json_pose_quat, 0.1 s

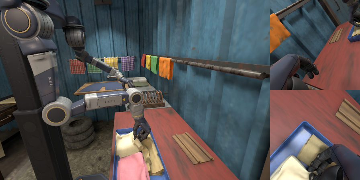R 402 -126 861, -47 -1 -88, 88 5 -47, 0, tips 16 44 122, 24 55 125, 5 53 123, -10 43 56, -22 42 51. L 403 316 972, 27 -27 -93, -66 65 -38, 45, tips 15 -17 124, 24 -77 125, 6 -77 125, -10 -40 66, -21 -39 60. Base. Camera 359 -689 1290, 8 95 -29, 99 -10 -5
{"right": {"position": [0.402, -0.126, 0.861], "rotation": [0.173, -0.667, -0.705, 0.170], "gripper": 0.000, "thumb": [0.016, 0.044, 0.122], "index": [0.024, 0.055, 0.125], "middle": [0.005, 0.053, 0.123], "ring": [-0.010, 0.043, 0.056], "little": [-0.022, 0.042, 0.051]}, "left": {"position": [0.403, 0.316, 0.972], "rotation": [0.073, -0.380, 0.905, -0.177], "gripper": 0.045, "thumb": [0.015, -0.017, 0.124], "index": [0.024, -0.077, 0.125], "middle": [0.006, -0.077, 0.125], "ring": [-0.010, -0.040, 0.066], "little": [-0.021, -0.039, 0.060]}, "base": [0.000, 0.000, 0.000]}

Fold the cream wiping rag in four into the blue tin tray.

{"right": {"position": [0.404, -0.125, 0.861], "thumb": [0.018, 0.065, 0.112], "index": [0.021, 0.043, 0.120], "middle": [0.005, 0.045, 0.119]}, "left": {"index": [0.023, -0.076, 0.125], "ring": [-0.010, -0.040, 0.065]}}
